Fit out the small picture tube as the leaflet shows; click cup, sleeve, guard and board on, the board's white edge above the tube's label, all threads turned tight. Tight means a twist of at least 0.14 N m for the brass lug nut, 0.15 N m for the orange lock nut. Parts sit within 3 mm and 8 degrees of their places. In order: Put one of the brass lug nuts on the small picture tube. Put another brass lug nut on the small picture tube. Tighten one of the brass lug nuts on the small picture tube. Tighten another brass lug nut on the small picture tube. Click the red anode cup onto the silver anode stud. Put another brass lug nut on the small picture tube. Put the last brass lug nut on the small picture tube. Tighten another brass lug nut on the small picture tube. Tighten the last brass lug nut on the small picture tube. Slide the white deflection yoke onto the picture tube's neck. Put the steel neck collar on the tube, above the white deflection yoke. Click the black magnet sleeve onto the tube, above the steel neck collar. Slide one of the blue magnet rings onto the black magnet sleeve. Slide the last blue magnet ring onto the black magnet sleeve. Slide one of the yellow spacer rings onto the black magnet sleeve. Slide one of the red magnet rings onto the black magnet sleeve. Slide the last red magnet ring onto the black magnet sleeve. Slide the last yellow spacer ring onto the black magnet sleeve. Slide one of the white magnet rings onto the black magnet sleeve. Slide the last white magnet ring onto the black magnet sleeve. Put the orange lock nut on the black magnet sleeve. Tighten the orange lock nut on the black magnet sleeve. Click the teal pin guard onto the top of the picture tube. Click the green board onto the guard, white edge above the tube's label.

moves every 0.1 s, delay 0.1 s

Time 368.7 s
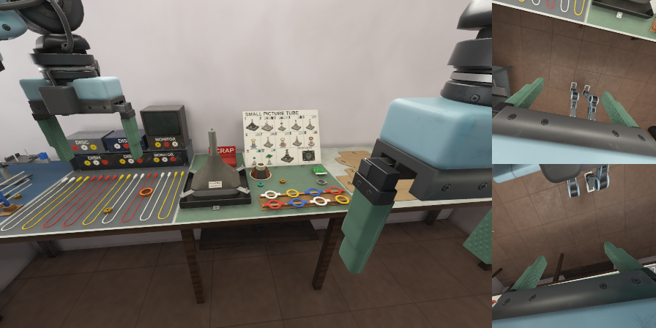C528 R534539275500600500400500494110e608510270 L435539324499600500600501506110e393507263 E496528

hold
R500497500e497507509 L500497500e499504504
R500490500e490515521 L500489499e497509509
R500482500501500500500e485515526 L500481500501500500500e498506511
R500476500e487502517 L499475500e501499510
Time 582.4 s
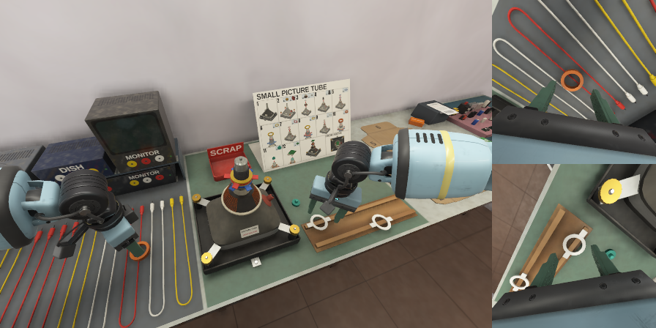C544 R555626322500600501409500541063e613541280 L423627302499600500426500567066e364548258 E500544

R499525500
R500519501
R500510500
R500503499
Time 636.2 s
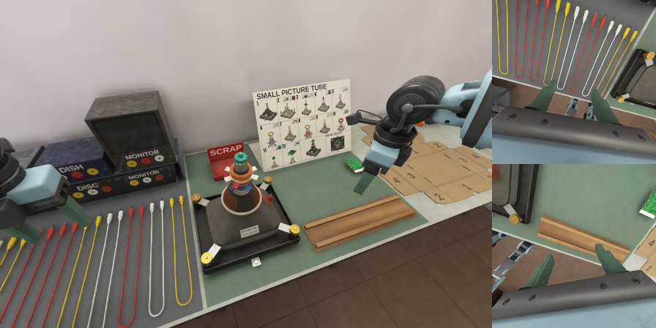C544 R576595328500600499565501576078e620521269 L413584290500600500593500538066e355541239 E500544

R559525504500521499500e520522482
R558524504500521499500e515517485
R558524504500521500500e513518487
R559524504500520500500e511518488
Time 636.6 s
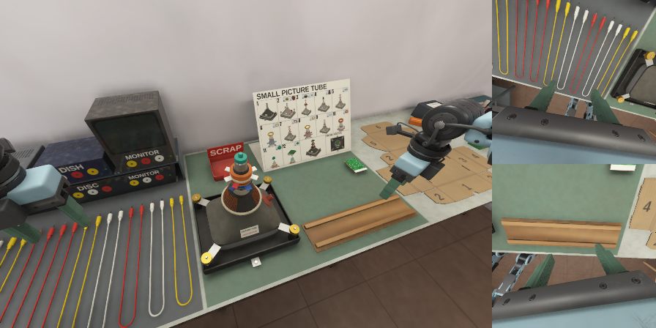C544 R602606330500600499586501551078e629531261 L413584290500600500593500538066e355541240 E500544

R559525503500520500500 Le499498499
R557524504500521499500
R552521504500519499500
R547521503500516500500 L500502500500500500500
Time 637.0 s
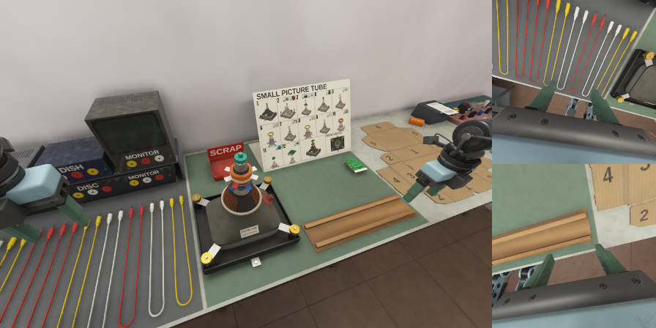C544 R628616331499600499598501522078e632537258 L413583290500600500593500538066e355541239 E500544

R541517503501514500500
R534514502500512499500
R520508502500507499500
R506503501
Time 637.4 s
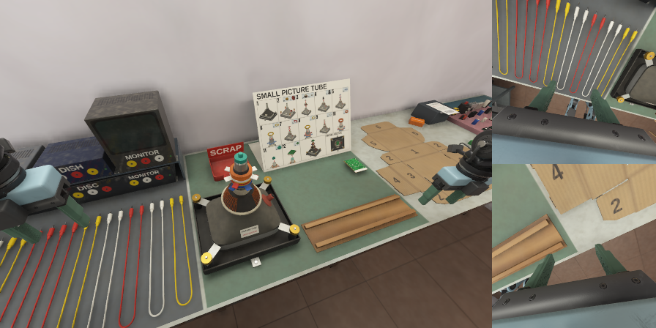C544 R645623332499600499600501502078e630543260 L413584290500600500593500538066e355541239 E500544

R500500500
hold
B500499501
B503497510
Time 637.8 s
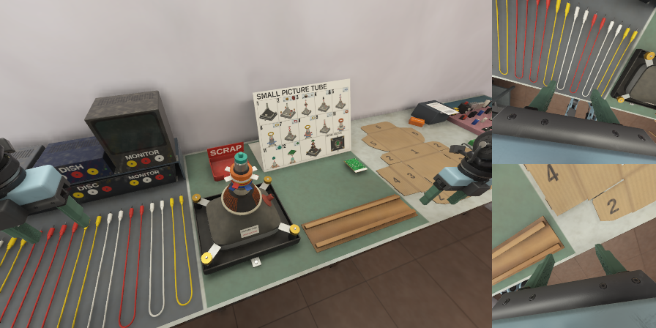C544 R645623332500600500600500502078e630543261 L413584290500600500593500538066e355541239 E500544

R500500500500501500500 B508492526
B513486543
B517482556
R501502501 B519481563
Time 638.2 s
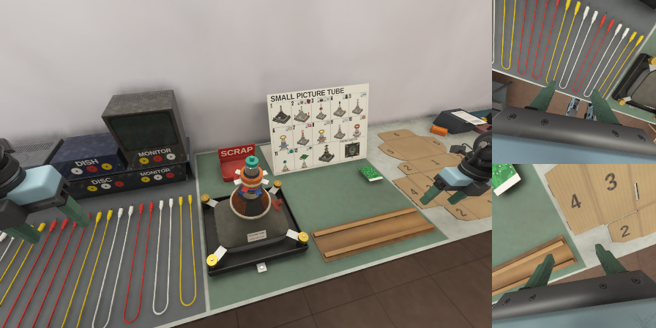C544 R645623332500600500600500501078e631543257 L413584290500600500593499538066e355541242 E500544

B519481563
L499500500 B517483556
B513486545
B508491528
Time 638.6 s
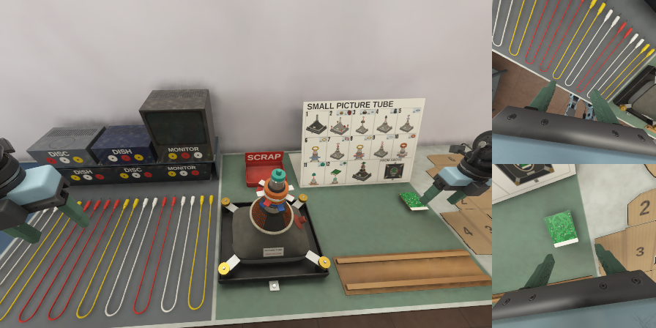C544 R645623332500600499600500501078e630543257 L413584290500600500593500538066e355541241 E500544

B503497511
hold
hold
hold
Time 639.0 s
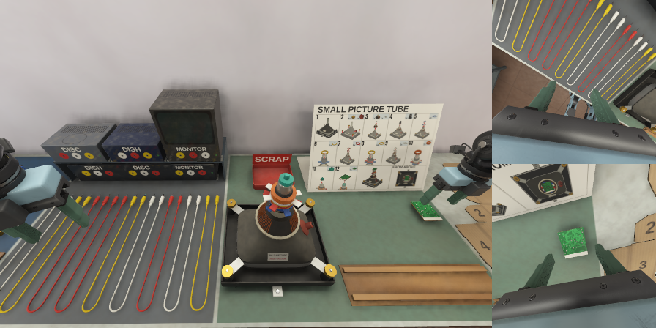C544 R645623332500600500600500501078e630543261 L413584290500600500593500538066e355541239 E500544

hold
hold
hold
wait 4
R500516500
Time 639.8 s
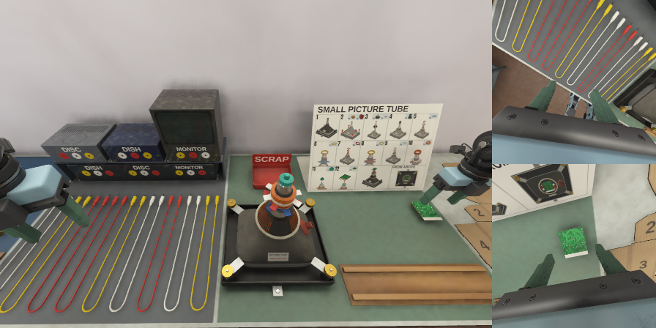C544 R645623332500600500600500501078e630543261 L413584290500600500593500538066e355541239 E500544

R499531500
R499533500500501500500
R500525501
R500514500
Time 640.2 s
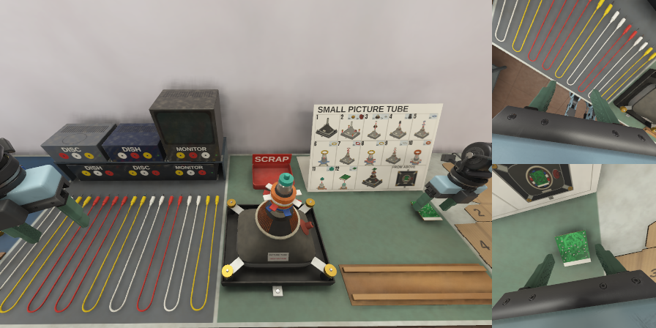C544 R645633332500600499600500500078e628548263 L413584290500600500593500538066e355541239 E500544

hold
hold
hold
R500500500500500499467
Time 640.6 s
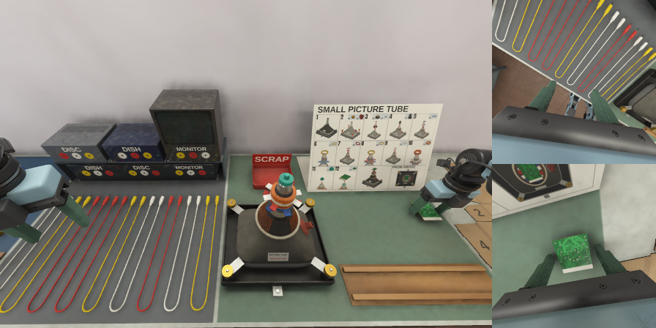C544 R645637332500600500600500500078e628550264 L413584290500600500593500538066e355541239 E500544

hold
hold
hold
hold
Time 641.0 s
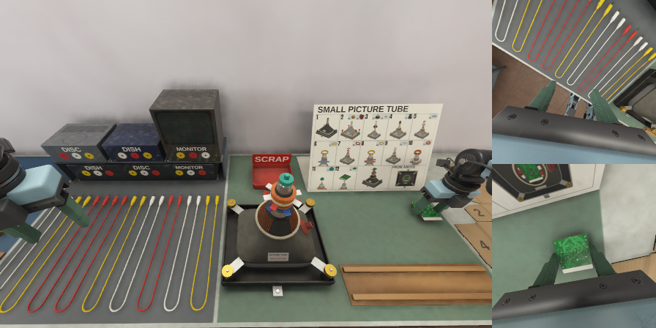C544 R645637332501600500600499500057e628550264 L413584290500600500593500538066e355541239 E500544

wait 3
R499482500
R495464499
R480457495
R463460490
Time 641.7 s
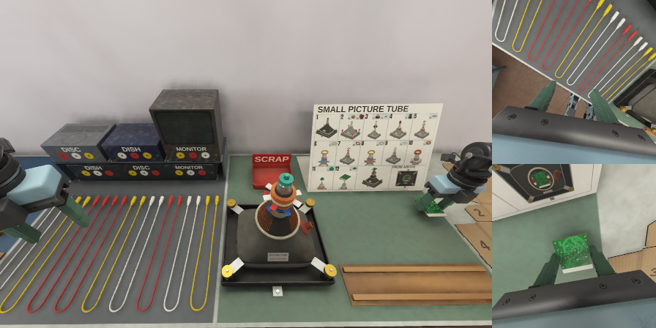C544 R644629332501600500600499500056e630546261 L413584290500600500593500538066e355541239 E500544

R455461488e510477482
R453462487
R453462487
R453462488
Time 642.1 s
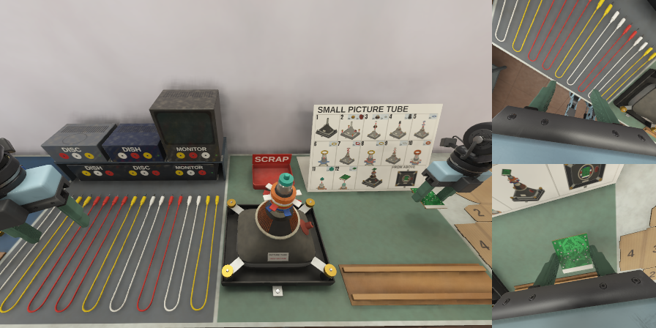C544 R626612328501600500600499500056e634537253 L413584290500600500593500538066e355541239 E500544

R453462488
R453462488
R453462488e495482503
R452462488500499500500
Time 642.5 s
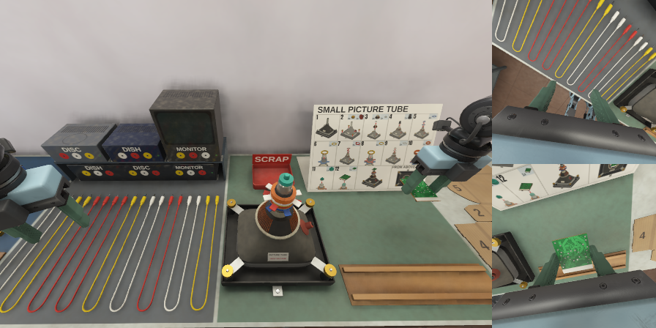C544 R606595322500600500600500500056e635531251 L413584290500600500593500538066e355541239 E500544

R453462488
R453462488
R453462488
R453462488e483474513
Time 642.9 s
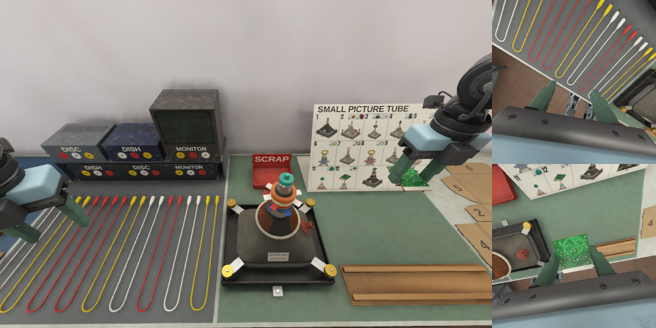C544 R585578317501600501600499500056e631523254 L413583290500600500593500538066e355541239 E500544

R452465487
R450468487e478480518
R448474487e475485522
R445480486
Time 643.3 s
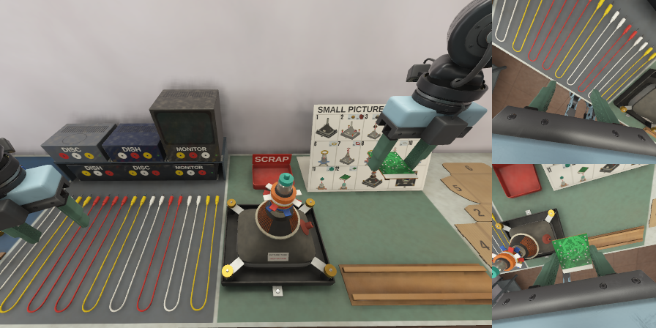C544 R563563311501600501600499500056e622513261 L413584290500600500593500538066e355541239 E500544

R442487485
R441493485
R442497485e460482520
R445500486e459484518
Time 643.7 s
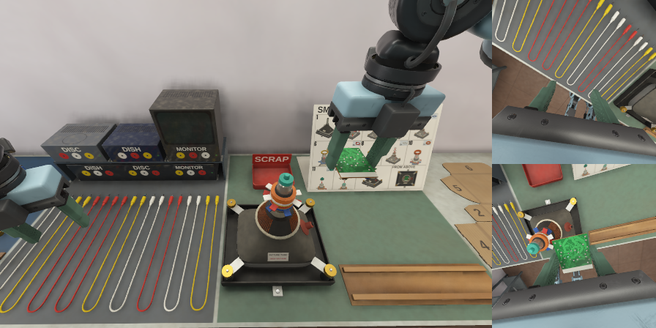C544 R538557305501600500600499500056e608505271 L413584290500600500593500538066e355541239 E500544

R456505489e466491515
R469510492e476497511
R485508496
R496503499
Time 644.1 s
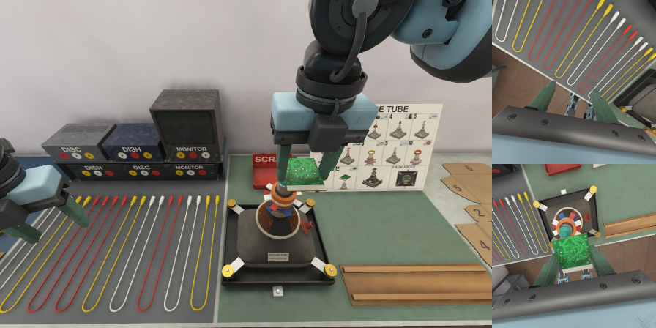C544 R519559300501600500600499500056e593500278 L413584290500600500593500538066e355541239 E500544

hold
hold
hold
hold
hold
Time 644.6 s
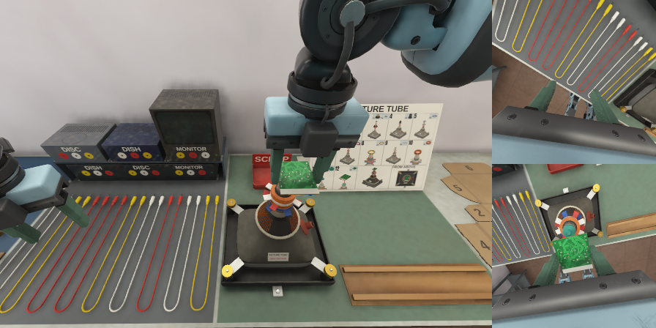C544 R518559299500600500600500500056e592500278 L413583290500600500593500538066e355541239 E500544

R499503511
R498507521
R498510521
R499510515
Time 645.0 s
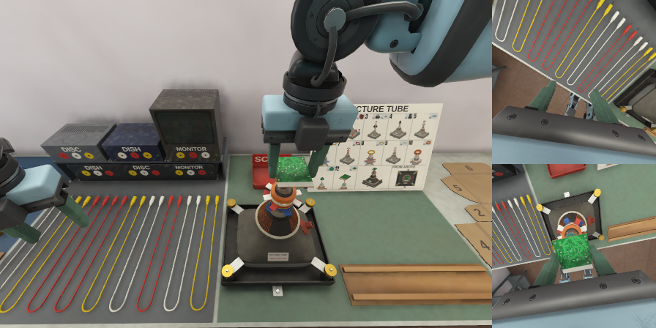C544 R517561305500600500600500500056e591502280 L413583290500600500593500538066e355541239 E500544

R500510507500500500500
R500510502
R499509500
R500507500
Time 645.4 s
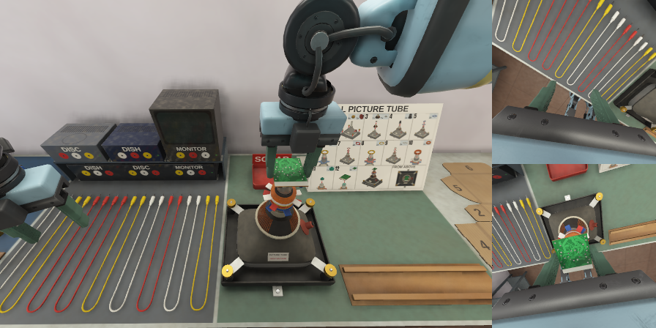C544 R517566308500600500600500500056e590505282 L413583290500600500593500538066e355541239 E500544

R500508500
R500511500
hold
hold
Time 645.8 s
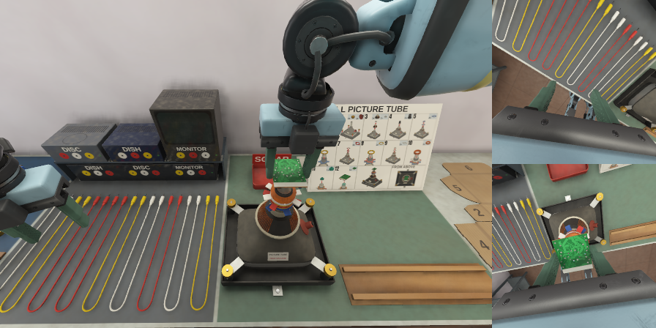C544 R517566308500600501600500500056e590505283 L413583290500600500593500538066e355541240 E500544

R500512500
R500514500
R500514501
R500515501
hold
